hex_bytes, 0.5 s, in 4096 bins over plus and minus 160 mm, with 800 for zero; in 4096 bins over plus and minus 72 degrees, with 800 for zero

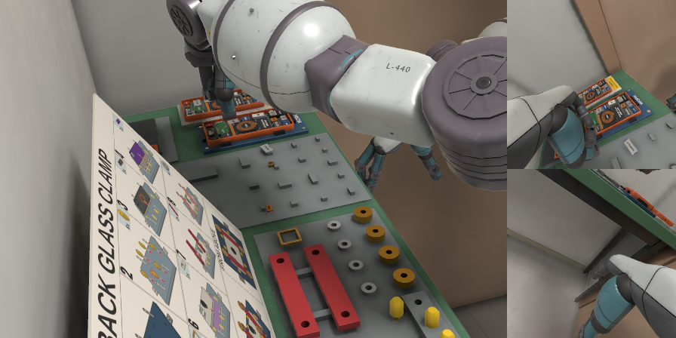R 226 731 1051, 9 100 2, -99 9 -4, 119, tips 21 -14 152, 30 130 154, 6 130 154. L -105 485 947, 2 100 -5, 28 -5 -96, 2, tips 24 -42 134, 27 -73 136, 9 -55 83. Base. Camera 1407, -6 54 84, 99 11 0

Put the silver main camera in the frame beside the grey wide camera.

8008008008008008000008008008008008008008008008006DA6ED86A7EE7FE7F8FFF800800800800800800800800800800800800
